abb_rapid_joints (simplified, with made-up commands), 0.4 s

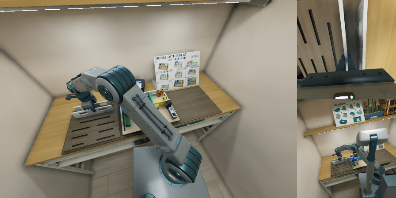R joints -49 44 6 77 -5 60 -44, 427 488 69, 0 0 -100, 98 18 0, 8. Torso joints 496. Base. Camera 1 144 644, 65 -6 -76, -9 -100 0
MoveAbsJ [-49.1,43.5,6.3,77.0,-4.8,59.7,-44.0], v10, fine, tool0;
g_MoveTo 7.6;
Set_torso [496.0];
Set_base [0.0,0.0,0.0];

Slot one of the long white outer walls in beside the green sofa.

MoveAbsJ [-48.8,38.2,5.9,77.4,-3.8,64.4,-40.7], v150, fine, tool0;
g_MoveTo 6.5;
